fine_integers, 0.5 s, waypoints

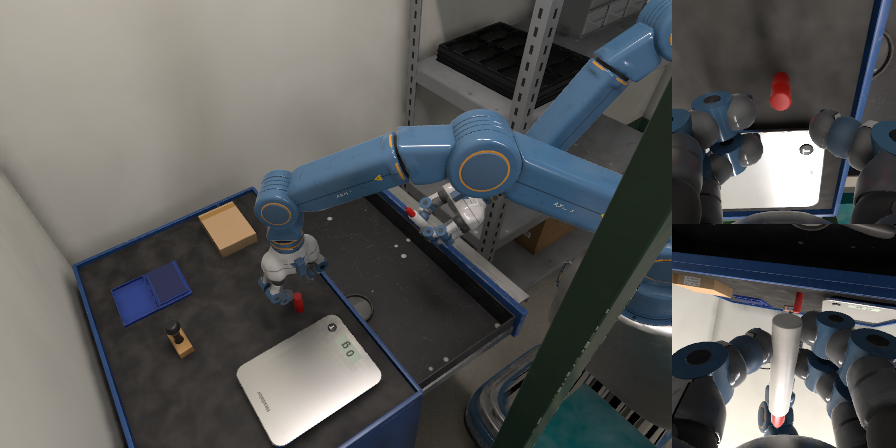R 363 350 216, 29 81 -51, -96 24 -15, 12, tips 0 -17 115, 15 17 117, -15 17 117. L 411 637 192, 0 0 -100, 0 -100 0, 30, tips 0 27 108, 15 -26 110, -16 -26 109. Camera -116 837 902, 61 -35 -71, -54 -84 -6
36308,35043,21619,-14024,16540,6250,1151,0,-1710,11505,1527,1728,11685,-1524,1675,11684,41058,63729,19233,31416,18,16,3037,0,2729,10785,1481,-2581,10963,-1556,-2554,10909

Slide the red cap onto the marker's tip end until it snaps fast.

36346,35030,21572,-14060,16530,6186,0,0,54,10320,1526,263,10847,-1525,217,10833,41018,63701,17224,31413,18,18,3031,0,2737,10780,1482,-2593,10957,-1556,-2565,10903
